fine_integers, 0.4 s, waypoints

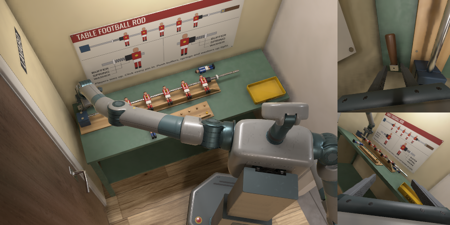R 344 -101 114, 60 79 -12, 73 -48 48, 128. L 343 986 41, 3 34 -94, -80 -56 -22, 47. Base. Camera -530 317 1791, 46 8 -89, 15 -99 -1
34429,-10084,11367,-16371,-14152,-18757,12800,34324,98593,4120,-25187,12624,1811,4743,0,0,0

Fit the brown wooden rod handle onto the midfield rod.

34412,-10084,11372,-16369,-14139,-18756,12800,34348,98606,2451,-25180,12628,1824,743,47,91,1
